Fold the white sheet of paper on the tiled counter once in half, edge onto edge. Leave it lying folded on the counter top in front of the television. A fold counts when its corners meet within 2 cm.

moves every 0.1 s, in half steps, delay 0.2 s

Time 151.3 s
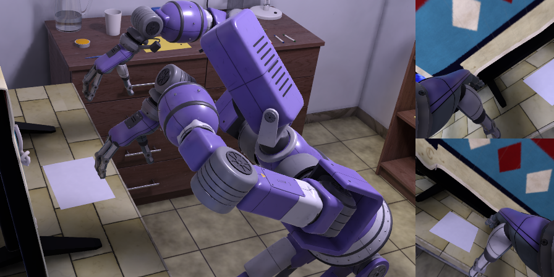C531 R446682599500600500409500459096t515488623i521606624m504606625r487607622e531647647 L467682517500600500591500541096t515512623i521394624m504394625r487393622e518646458

hold
R491506503500490500500 L499504504500510500500
R477512508498474501500 L497512512502526501500
R466524511498464501500 L492524519504536501500
R459534513498462501500 L491532522503538503500
R456540514498462501500 L491540522503536503500
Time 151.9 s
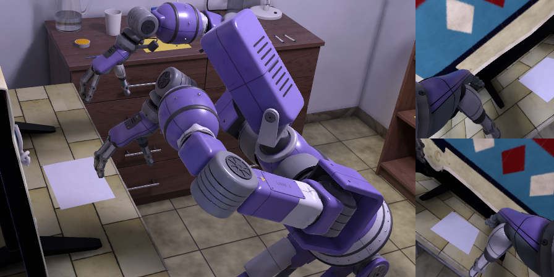C531 R443684600499600499414499448096t515488623i521606624m504606625r487607622e528650649 L466684519500600501596500529096t515512623i521394624m504394625r487393622e518647456

R454548515498462501500 L491548524504538501500
R452556515499462502500 L491554524504538501500
R450562514499462504500 L491560524506538502500
R450566514499462504500 L491566524505538504500
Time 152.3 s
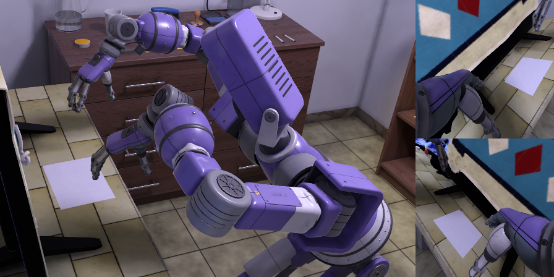C531 R433693603499600496432497427096t515488623i521606624m504606625r487607622e516663650 L464693524499600503600501502096t515512623i521394624m504394625r487393622e516655453

R452566515499462502500 L491568524503538503500
R456570516498462501500 L491570522504538501500
R460570515498464501500 L492568521504536501500
R466570511499462502500 L492568519503538503500
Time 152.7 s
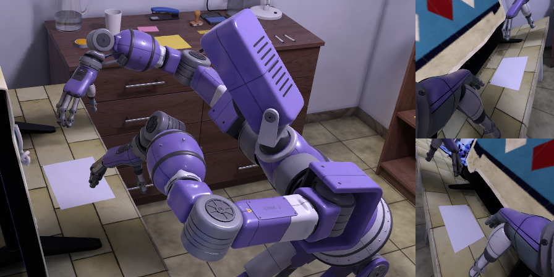C531 R424705605499600495453495412096t515488623i521606624m504606625r487607622e501681647 L463705529498600506597503477096t515512623i521394624m504394625r487393622e514667449

R469568507499460502500 L493566517505538504500
R473562507499460502500 L494560513506538502500
R479554506499462502500 L497554510504538501500
R488536505499472502500 L498536506501528502500
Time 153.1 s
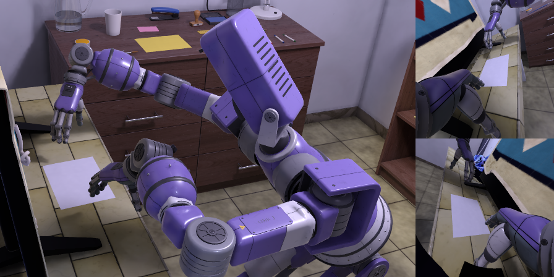C531 R416722608500600492483492402096t515488623i521606624m504606625r487607622e487696636 L461721533499600510586506448096t515512623i521394624m504394625r487393622e513679447

L498516501502512501500
R499502502
hold
R498500499
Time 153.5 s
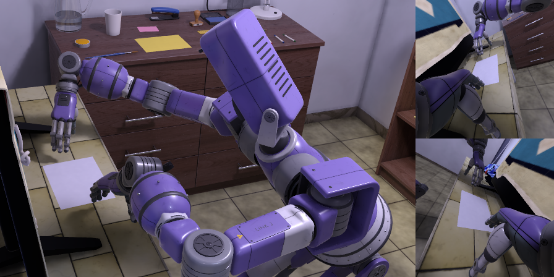C531 R413728609500600491499491400096t515488623i521606624m504606625r487607622e480698628 L460728534500599511576507435096t515512623i521394624m504394625r487393622e514685447

Lt507496501i500497499m500499500
Lt537473501i501491496m500491499r500496499
Lt558443487i503475486m500478495r498487495
Lt552417467i505469479m500461483r496472485
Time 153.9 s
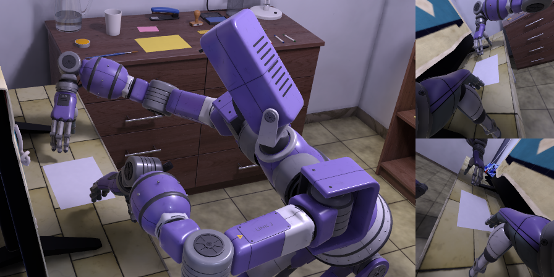C531 R413728609500600491498491400096t515488623i521606624m504606625r487607622e480698628 L460728534500599511576507436096t519510624i521393624m504393625r487393622e514686447

Lt512411453i505469475m500464479r496469480
Lt487436462
Lt480466480i501494493m501490490r498488488
Lt487487492
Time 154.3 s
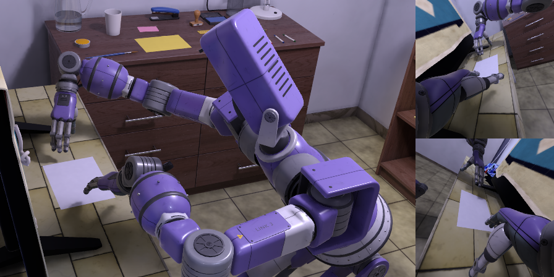C531 R413728609500600491498491400096t515488623i521606624m504606625r487607622e480698628 L460728534500599511576507436048t576419589i526360601m504353608r484363605e514686447

Lt492495498i500499499r499497497
Rt507504501i500503499m500501500 Lt495497499i500499499
Rt537527501i501509496m500509499r500504499 Li500499499
Rt558557487i503525486m500522495r499513495 Li500499498
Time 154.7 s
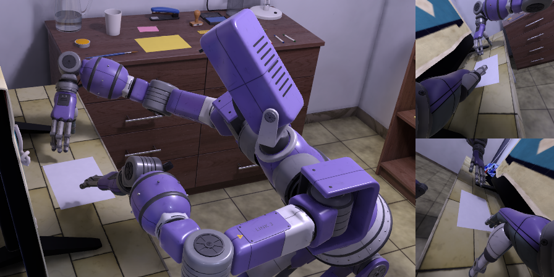C531 R413728609500600491498491400096t515488623i521606624m504606625r487607622e480698628 L460728534500599511576507436029t557397575i526358599m505347602r482355597e514686447

Rt552583467i505531479m500539482r496528485 Lt501500500
Rt513589453i505531475m500536479r495531480 Li500499499
Rt487564462 Lt499500500i500500499
Ri501506493m501510491r498511489 Lt498499500
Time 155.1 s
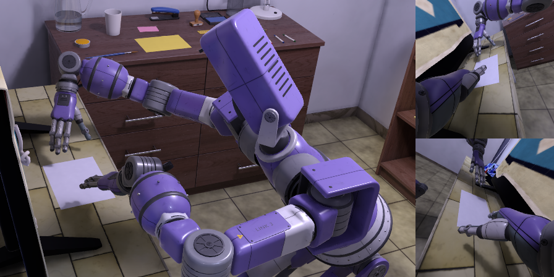C531 R413728609500600491498491400067t579553604i525632609m504637616r485627613e480698628 L460728534500599511576507436029t557397575i526359600m505347602r482355597e514686447

Rt486512494r500505494 Lt499500500i500499498
Rt492505499i500501499r500503497
R504520495i500500499 L499520504
R509550484 L497550510i500499499
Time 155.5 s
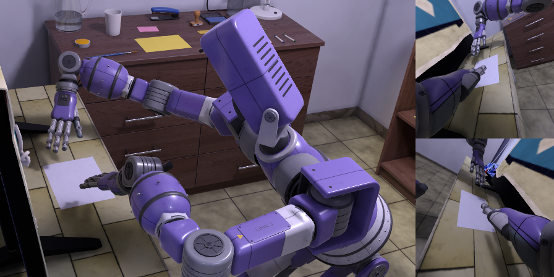C531 R413728609500600491498491400031t560601576i526641600m505653602r482644598e480698628 L460728534500599511576507436029t555396575i526358598m505347602r482355597e514686447

R510564482t499501499i500501498 L494566513
R506556487 L495558511
R502544494 L498544506
R499532502 L501530498
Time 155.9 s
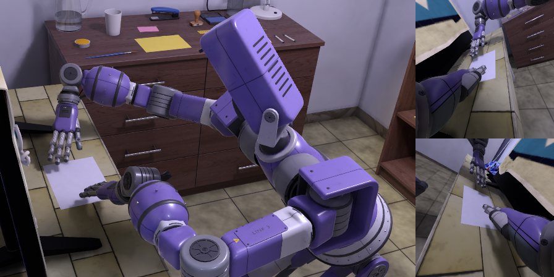C531 R415738606500600491498491400030t556603575i527642598m505653602r482645598e482702629 L459738536501599511576507435030t555396575i527357597m505347602r482355597e513690448

R499520504 L501520496
hold
Lm499501501
Lm499501502
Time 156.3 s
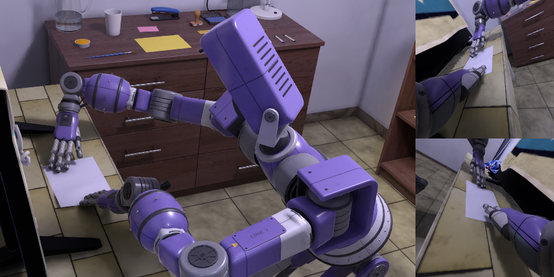C531 R415744606500600491498491400030t556604575i527643597m505654601r482645598e483705629 L459743536500599512576507436030t555396575i527357597m505346600r482355597e513695449

Rm499498502
R512502508502502501500 L502500501m499502503
R534502520502508501500 L502498501
R552500528500512500500e570466573 L503498503m499503503
R560500528500514500500m501497504e578420582 L505500504
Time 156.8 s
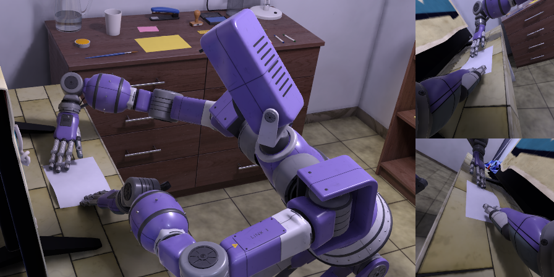C531 R416744606500600491498491400030t556604575i527643597m504655600r482645598e484705630 L460743536500599512576508436031t555396575i527357597m504345600r482355597e513695448

R564498523500514500500 L506500502m500502503
R569498514500514500500m501497504e553326539 L506502502e500500500
R574500510501516498500e545338511 L504500501e498492501
R582502520501520498500m501497503e555380506 L506502502m501501501
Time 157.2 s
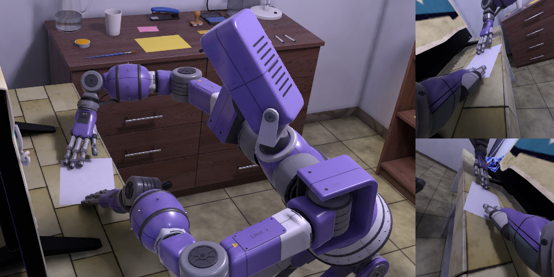C531 R428744612498600491488491401030t556604575i527643597m504654601r482645598e500689646 L460743537500599512576507436030t555396575i527357597m504346601r482355597e513695448

R589502516500520500500e570422510 L507502504m501501500
R594502507500520500500e583446514 L507502504
R588502499501518498500m502498503e581466514 L506502502m501501500
R572502496501514498500e569482512 L504502501m501501500
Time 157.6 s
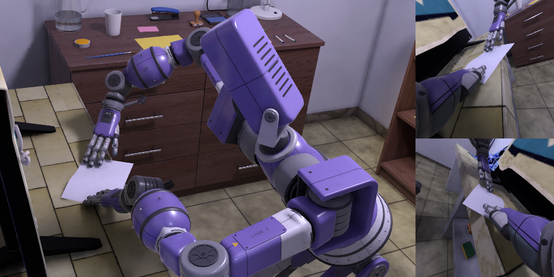C531 R444744615497600491475491404030t556604575i527643597m504653602r482645598e511662648 L462743537500599512576508436030t555396575i527357597m504347602r482355597e513694448

R550496500496508499500e557498511
R537488509489502501500m501498502e553510511 Lm500500499
R541492531487500502500m500500499e561522514 L502502501m500500499
R550504550488500505500m499502498e566532515 Lm500499497
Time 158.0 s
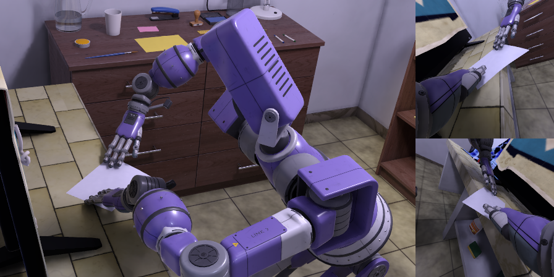C531 R460743614495599490465489407029t556604575i527643597m505652604r482645598e527657651 L462743537500599512576508436029t555396575i527357597m504348603r482355597e513694448

R550530550491500503500m499502497e556544515 Lm500499496
R541550537e536552513 Lm500498495
R519552506498498499500m499501498e516546509 Lm500495491
R502540480m500502498e500536506 Lm500498497
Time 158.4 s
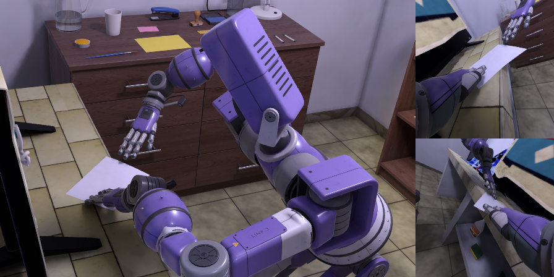C531 R468743621492598482465481408030t556604575i527643597m505653603r482645598e540664654 L463743537500599512576508436029t555396575i527357597m504347603r482355597e513694448

R489522459e494530505 Lm500502503
R483502453m500503497e493528504 Lm500504507
R486472464m500502497e508516502 L500500500m500503504
R492446483 Lm500501501
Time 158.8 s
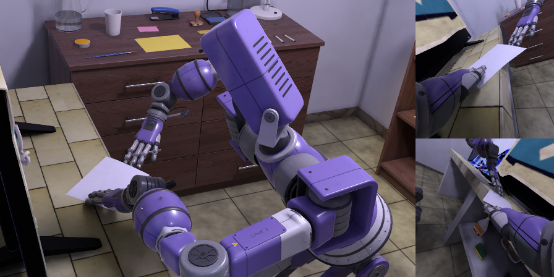C531 R471753620492598481466479408029t556604575i527643597m504653603r482645598e542673656 L463743538500599511576507436031t555396575i527357597m504344598r482355597e513694448

R496430486 L499502496
R492428479m500501498 L495502488m500500501
R486426464m500502497 L492500483
R481428451 L491500481
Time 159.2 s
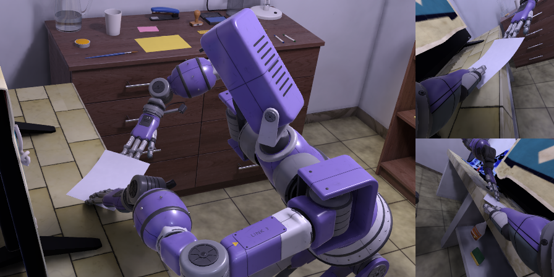C531 R469744614492598481466479408029t556604575i527643597m505652604r482645598e544673656 L463743537500599511576507436030t555396575i527357597m504347601r482355597e513694448

R475432436m500503497 L490500478
R470438424 L490500476m500502502
R465446414m500503496 L490500478
R464456410m500502497 L492500479
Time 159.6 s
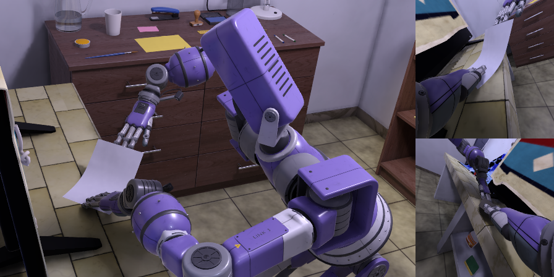C531 R465728604492598481466480408029t556604575i527643597m505651605r482645598e542668655 L461743533500599511576507436030t555396575i527357597m505346601r482355597e515694446

R463468406m500500499 L492502477
R464484404 L490502478
R467506415m500499501 L492502483m499501502
R472526425 L494500486
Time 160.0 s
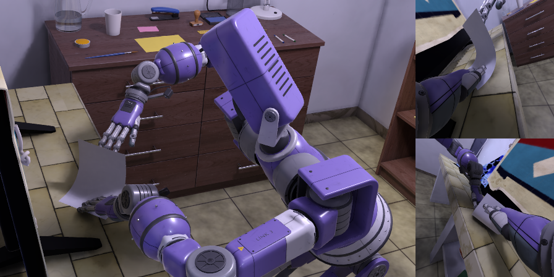C531 R457719585493598481466480408030t556604575i527643597m505654601r482645598e529667654 L459743528500599511576507435030t555396575i527357597m505346602r482355597e517693443

R480538446 L497500491
R488544469 Lm499501501
R492544485 Lm499500500
R497542491
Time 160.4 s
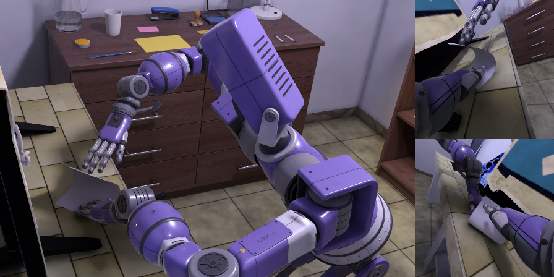C531 R452723569493598481466480408030t556604575i527643597m505653602r482645598e514672652 L458743525500599512576507436030t555396575i527357597m505346602r482355597e518693442

R499526496 Lm500501501
R500510500 Lm500503502
hold
hold
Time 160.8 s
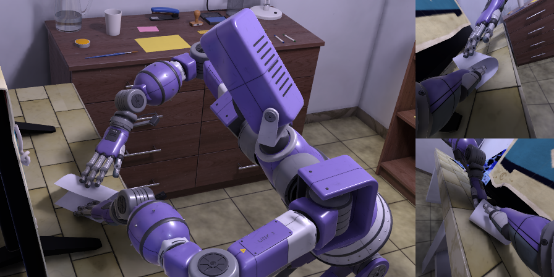C531 R451731567493598481466479408030t556604575i527643597m505653602r482645598e511675651 L458743525500599511576507436030t555396575i527357597m504345601r482355597e518693442

hold
R498500499 L500488500
R498500501 L501476496
R498502501 L506474479m500500501
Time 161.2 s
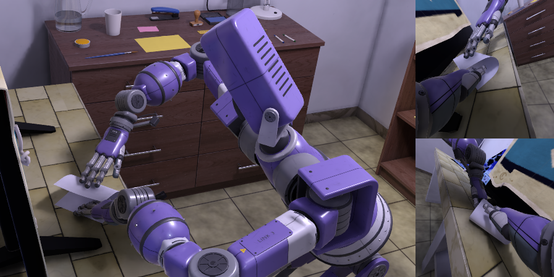C531 R451731567492598481466479408030t556604575i527643597m505653602r482645598e511675651 L458743525500599512576507436030t555396575i527357597m504347601r482355597e518693442

R498504499 L511478457m500499500
R500512500 L508482438498500501500m500499499
R500522500 L505484435497500503500
R500542500 L500488452494500505500
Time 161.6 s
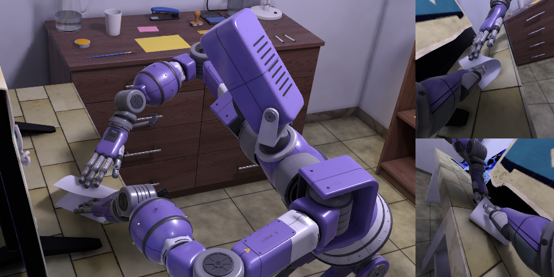C531 R450731567492598481466479408030t556604575i527643597m505653602r482645598e510675651 L459738521500599511576507436029t555396575i527357597m504347603r482355597e520690439

R500556500 L497490476493500504500
R499554502 L496496499493500504500
R500546500 L498500514492500506500
R500532500 L503508538488500511500
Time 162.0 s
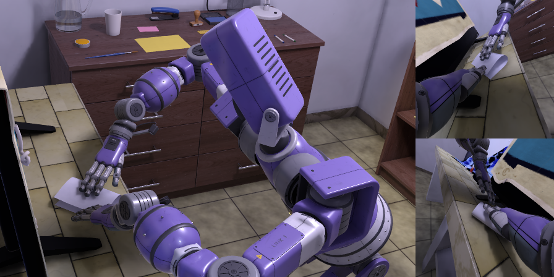C531 R450739567493598480466479408030t556604575i527643597m505653602r482645598e509677650 L459735511497600508576507435030t555396575i527357597m504347602r482355597e525688433

R500520500 L508514557486500513500
R499510502 L511524553489500509500
L511532533
L508534515
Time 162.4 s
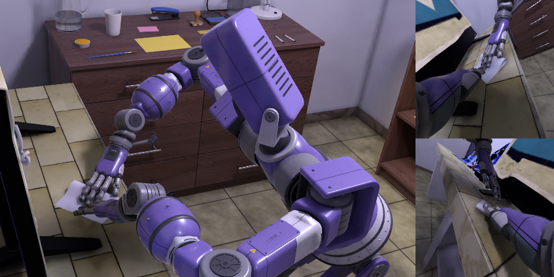C531 R450747567492598480466479408030t556604575i527643597m505654601r482645598e507679650 L459737518490600500575507435030t555396575i526357597m504347602r482355597e521688438

R500500500m500498502 L503528505
R503498503498500501500 L500516500
R505494510493500502500m499498503
R512494531 L500502500
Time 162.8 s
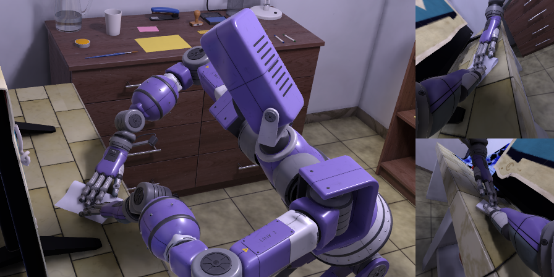C531 R450747567492598480466479409030t556604575i527643597m505655600r482645598e507679650 L461743522489599498575507435030t555396575i526357597m504347602r482355597e519692440

R517498549m500500501 Lm501501502
R518502551m500500499
R515508542 Lm501502503
R508512523
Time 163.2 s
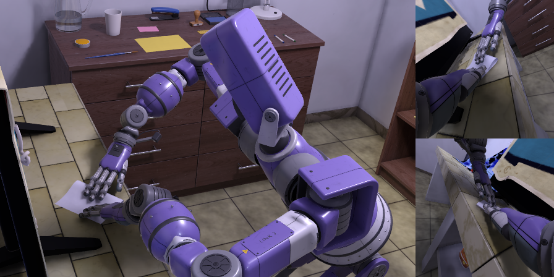C531 R452746573491597477466475409030t556604575i527643597m504653603r482645598e512675652 L461744522488599498575507435030t555396575i526357597m504346600r482355597e519692440

R502510509
R498492501m500499500
R491476503m500499499 Lm499503504
R461472518m500502496
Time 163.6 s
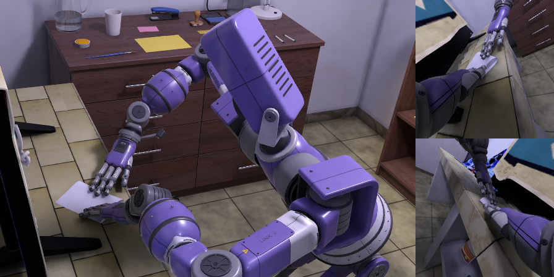C531 R454747579491597477466475409030t556604575i527644596m504653602r482645598e516674653 L461744522488599498575508435030t555396575i526357597m505345601r482355597e519692440

R435484529m500499500 Lm499504504
R445512523m500503496
R476536510m500499500
R493532502m500505494
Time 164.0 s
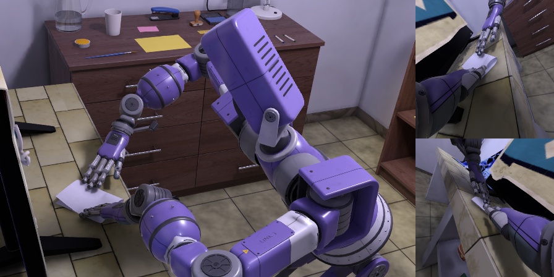C531 R449743581491597477466476409028t556604575i527644596m504651606r482645598e514675652 L461744522488599498575508435030t555396575i526357597m505346601r482355597e519692440

hold
R500492500m499500500
R509472497m499500499
R543464481m500502496
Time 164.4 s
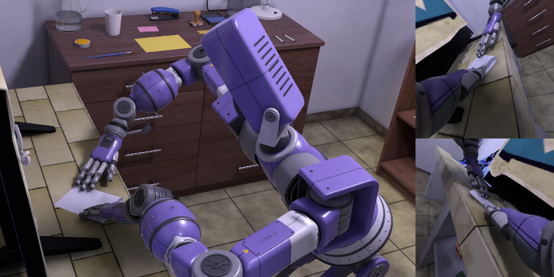C531 R443748583491597476466474409030t556604575i527644596m505653603r482645598e511678651 L461744522488599498575508435030t555396575i526357597m504347602r482355597e519692440

R577472466m500500499
R594486459m500499500
R589504460
R560528474m500505494
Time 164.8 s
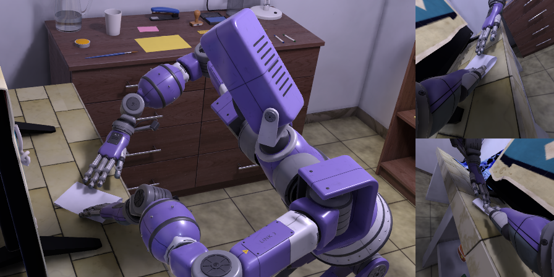C531 R452742580491597477466476409028t556604575i527644596m504650606r482645598e517672653 L461744522488599498575508435030t555396575i526357597m504347602r482355597e519692440

R524544488
R505536497 Lm501503504
R500518500
R500510500m500500499
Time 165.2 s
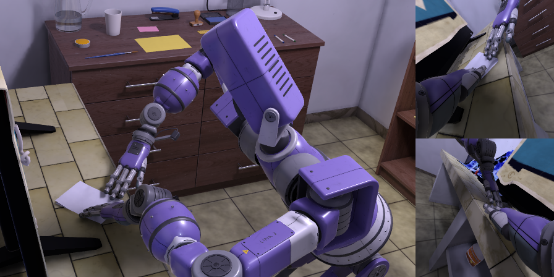C531 R465746574491597477466476409028t556604575i527644596m504650606r482645598e520669653 L461744522488599498575508435030t555396575i526357597m504346601r482355597e519692440

Rm500500499
Rm501500499
Rm501500498 Lm502504504
R499502504m501500498 L500504500
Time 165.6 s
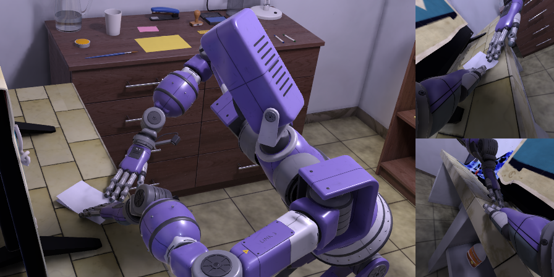C531 R465748573490597476466474410030t556604575i527644596m504654601r482645597e520671653 L461744522488599498575508435030t555396575i526356597m504346602r482355597e519692440

R499486504m501500497
R498466506m501500496 L500500500
R492442519m500501496 L500484500m502504504
R485424537m500500501 L501462498
R477420558m499502500 L504436493m500501500e502452492
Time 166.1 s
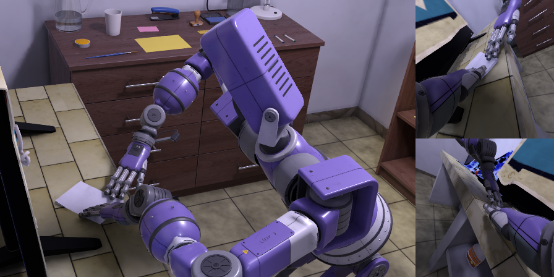C531 R465745574491597477466475409030t556604575i527644596m505653601r483645598e521669653 L461744522488599498575508435030t555396575i526356597m504347602r482355597e519692440

R473430569m499499502 L508424481m499497497
R471438577m500499502 L513416464
R472450575 L517420449
R476464562 L518432441
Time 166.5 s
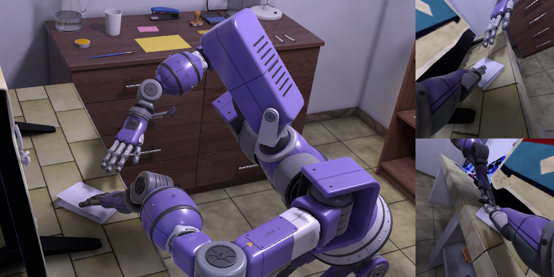C531 R461729585491597477466476409031t556604575i527644596m504655599r483645598e531665654 L461732520488599498575507435028t555396575i526356597m505349604r482355597e520684438

R482478547m500499501 L514448446
R488490526 L508472467
R495498509
L501500498
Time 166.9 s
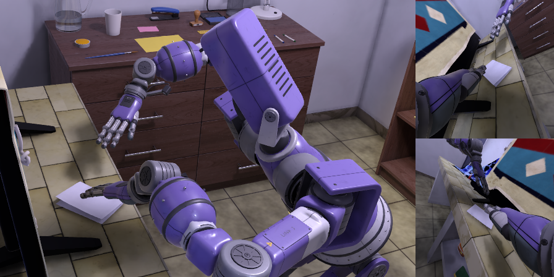C531 R456720598491597477466475409030t556604575i527644596m505654602r482645598e533666655 L465717509488599498575507435030t555396575i526356597m505347602r482355597e529677431

L500500500
hold
R494512492500502500500
R481538473
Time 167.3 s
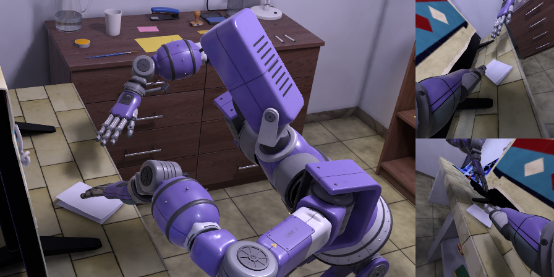C531 R455720599491597477466476409030t556604575i527644596m505653602r482645598e533666655 L465716507489599498575507435030t555396575i526356597m505347602r482355597e530676430

R471558456500502500500
R467564451500504500500
R469562451
R469562451500504500500
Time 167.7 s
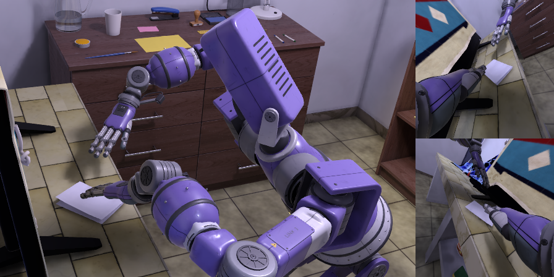C531 R451729593491597477465476410030t556604575i527644596m505653602r482645598e527668655 L465716507489599498575507435030t555396575i526356597m505347602r482355597e530676430

R474562461
R487558481
R497548495
R500532500
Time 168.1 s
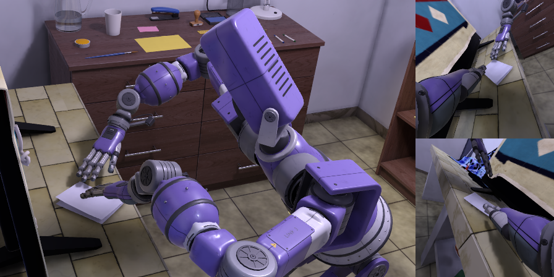C531 R445742584491597477462476411030t556604575i527644596m505653602r482645598e515674653 L465716507489599498575507435030t555396575i526356597m505347602r482355597e530676430

R500520500
hold
R502496501
R504476499m500497503
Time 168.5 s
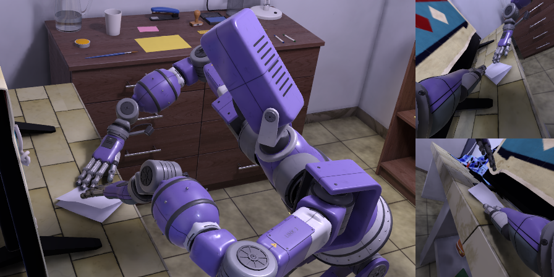C531 R445748584491597477462475411031t556604575i527644596m505655599r483645597e513677652 L465716507489599498575507435030t555396575i526356597m505347602r482355597e530676430

R521464492m500498503
R549472477m500500501
R556494473
R539518480
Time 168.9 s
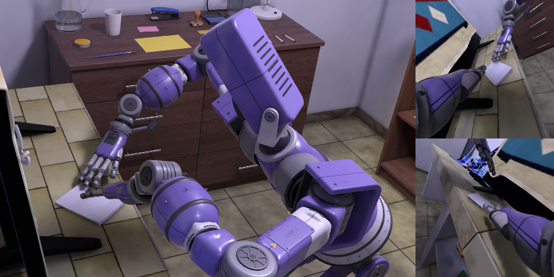C531 R448743583491597477462476411030t556604575i527644596m505653602r482645598e515675653 L465716507489599498575507435030t555396575i526356597m505347602r482355597e530676430

R515532492
R503530497
R500518500
Rm500499501
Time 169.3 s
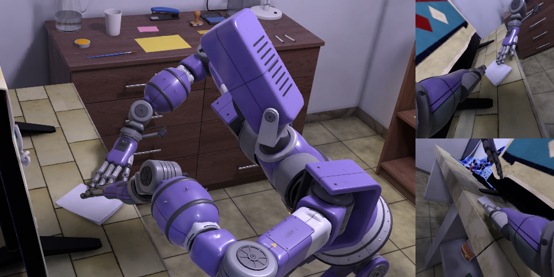C531 R455747579491597478462476411030t556604575i527644596m505654602r482645598e518673653 L465716507489599498575507435030t555396575i526356597m505347602r482355597e530676430

R499496502
R499478502m500498502
R500456506
R501432519m500499500
